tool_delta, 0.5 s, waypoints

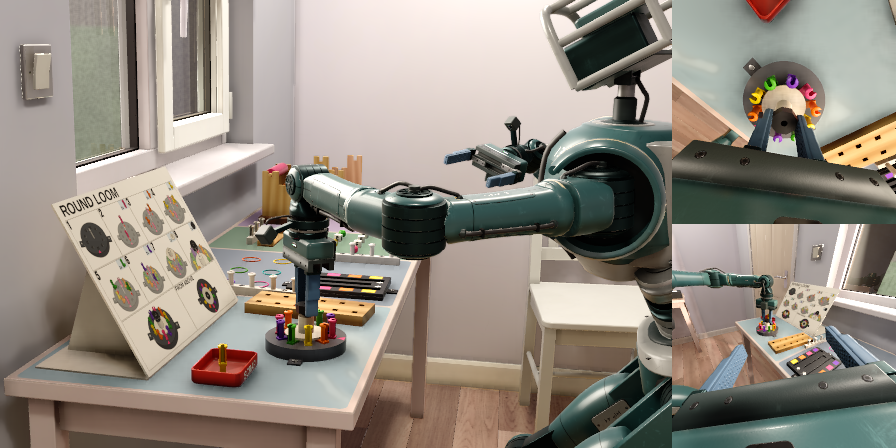R 286 269 1833, -75 7 -65, -64 -28 71, 110. L -40 445 1429, -1 100 0, -42 0 91, 31. Base. Camera 1259, 0 21 98, 100 -2 0

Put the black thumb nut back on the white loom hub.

R500500500 L500500502500500626490
